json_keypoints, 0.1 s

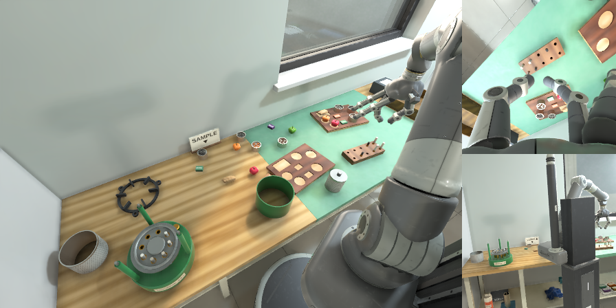R 192 -592 222, 0 1 -100, 89 46 0, 17, tips 0 -21 176, 30 124 157, 0 18 178, -30 124 157. Camera 184 353 767, 48 -50 -72, -74 -67 -4
{"arm": {"points": [193.0, -592.9, 342.2, 176.3, -600.4, 222.2, 208.7, -583.4, 222.2], "thumb": [0.0, -21.4, 176.2], "index": [30.3, 124.5, 157.0], "middle": [0.0, 18.5, 177.9], "ring": [-30.3, 124.4, 157.0]}}

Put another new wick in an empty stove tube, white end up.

{"arm": {"points": [175.5, -608.6, 294.0, 158.5, -617.1, 174.1, 191.1, -600.1, 173.9], "thumb": [0.0, -20.7, 175.6], "index": [30.3, 124.0, 157.5], "middle": [0.0, 18.8, 178.0], "ring": [-30.3, 124.5, 157.0]}}
